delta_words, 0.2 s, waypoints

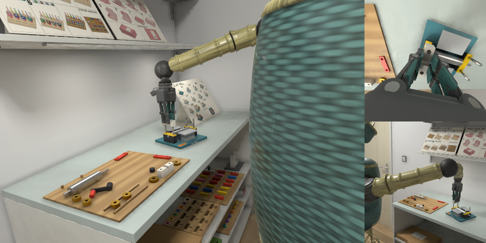R -87 266 1138, 0 100 0, 71 0 70, 19. Base. Camera 395, -2 24 97, 100 7 0

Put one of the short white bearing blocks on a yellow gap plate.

R down 6 tipaway 0 close 19
